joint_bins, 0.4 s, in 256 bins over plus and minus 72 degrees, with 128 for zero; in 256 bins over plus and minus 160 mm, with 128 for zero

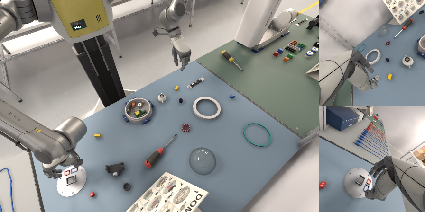R joints 83 51 -105 68 -100 88 -42, 657 -376 66, 0 0 -100, -20 -98 0, 49, tips 13 19 134, 26 83 136, 7 83 135, -11 43 72. L joints 106 77 -124 128 -136 47 -85, 514 293 142, 0 1 -100, -100 -1 0, 14, tips 15 -29 134, 16 -73 135, 7 -47 80, -11 -43 71. Torso joints 783. Base. Camera 1014 -154 705, -50 31 -81, 57 82 -4

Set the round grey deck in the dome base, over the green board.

127 126 129 123 130 129 128 119 128 128 128 128 128 128 128 128 128 128 128 128 126 132 129 127 129 125 122 35 128 128 128 128 128 128 128 128 128 128 128 128 129 128 128 128
